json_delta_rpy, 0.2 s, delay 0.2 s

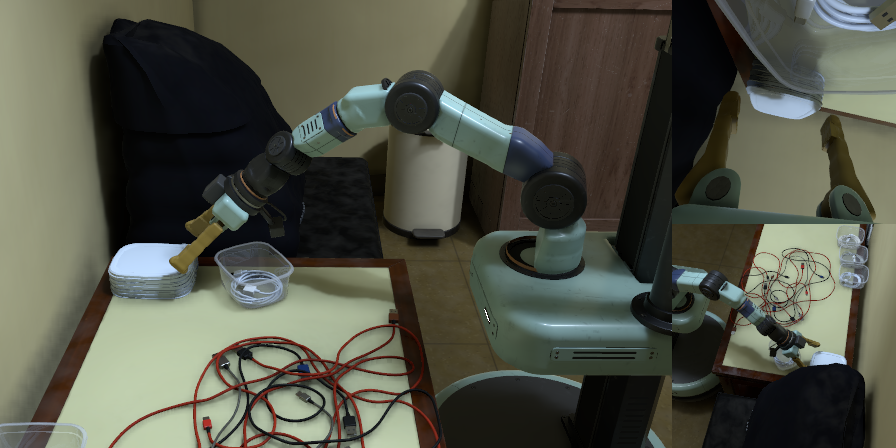R 576 -120 69, 70 -4 -71, 5 100 0, 100. Camera 386 882 627, -4 -89 -46, -100 3 3

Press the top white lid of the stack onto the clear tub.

{"arm": {"position": {"x": 6.5, "y": 0.0, "z": -9.6}}}
